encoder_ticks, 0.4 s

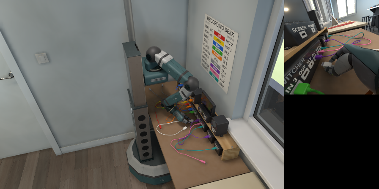R joints 55 106 120 -109 68, 262 -224 24, 81 -18 -56, -22 -98 0, 8, tips 16 31 124, 16 61 125, 6 45 62. Torso joints 773. Base. Camera -246 -1338 1219, 11 79 -60, 97 -21 -9
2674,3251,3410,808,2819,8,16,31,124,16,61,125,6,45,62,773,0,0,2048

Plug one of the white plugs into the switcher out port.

2630,3222,3462,817,2793,0,16,38,122,17,55,123,6,45,62,773,0,0,2048
